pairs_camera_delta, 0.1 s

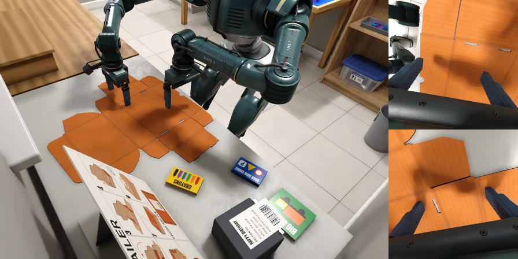R -282 -131 996, -5 70 72, -66 -56 50, 109. L -46 -109 923, -8 71 70, -74 43 -52, 104. Base. Camera 653, 5 -69 -72

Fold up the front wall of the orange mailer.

R: position x=-14 y=+4 z=+8 rotation rx=-0.7 ry=+1.3 rz=+0.8 grip=+1 | L: position x=+2 y=+3 z=+1 rotation rx=+0.0 ry=+0.1 rz=-0.1 | base forward=+0 left=+0 turn_left=+0.0
